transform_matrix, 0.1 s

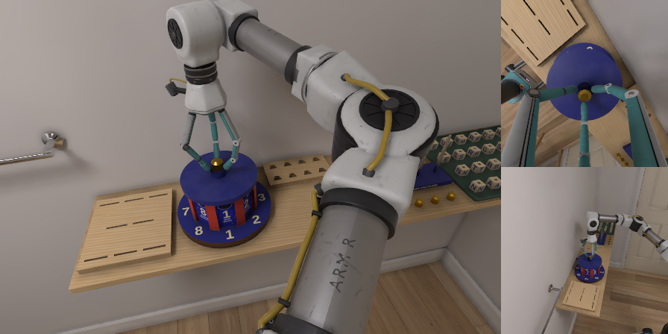R 650 -306 165, 0 0 -100, 32 -95 0, 34, tips 0 -23 199, 20 12 199, -21 12 200. Base. Camera 101 -262 592, 75 -17 -64, -27 -96 -7
matrix: 0.948 0.318 0.001 0.650 0.318 -0.948 0.002 -0.306 0.002 -0.002 -1.000 0.165; gripper: 0.034; thumb: 0.000 -0.023 0.199; index: 0.020 0.012 0.199; middle: -0.021 0.012 0.200
base: 0.000 0.000 0.000

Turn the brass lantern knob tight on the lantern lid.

matrix: 0.566 0.824 -0.001 0.650 0.824 -0.566 0.003 -0.306 0.002 -0.003 -1.000 0.164; index: 0.020 0.011 0.200
